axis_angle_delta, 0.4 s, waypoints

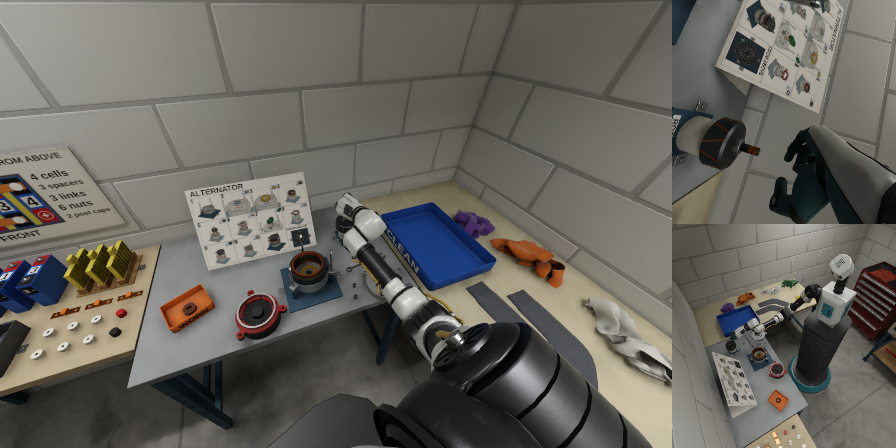R 594 -537 187, 49 -77 -41, 86 50 9, 13, tips 17 27 106, 18 66 107, 6 44 74, -10 40 66, -21 39 60. Base. Head -37 41. Camera 59 -56 733, 60 -45 -66, -60 -80 0

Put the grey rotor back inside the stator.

position: 4.7 -0.7 -3.8; rotation: -0.72 -0.16 0.67 17.6; gripper: 1.3; thumb: 0.0 0.0 0.0; index: 0.0 0.0 0.0; middle: 0.0 0.0 0.0; ring: 0.0 0.0 0.0; little: 0.0 0.0 0.0
